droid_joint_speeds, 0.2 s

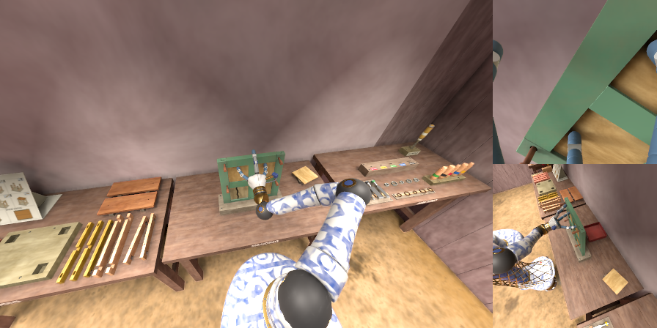R joints 55 79 56 131 -32 -86 124, 617 -3 384, 98 0 20, 20 0 -98, 142, tips 0 -82 147, 71 41 146, -72 41 146. Torso joints 592. Base. Head -10 43. Camera 22 136 942, 72 -13 -68, -18 -98 0

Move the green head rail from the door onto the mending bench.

[0.00, -0.05, 0.07, -0.03, 0.04, 0.04, 0.00, 0.00, 0.000, 0.000, 0.000, 0.000, 0.000, 0.000, 0.000, 0.000, 0.000, 0.000, 0.000, 0.000, 0.00, 0.00, 0.00]
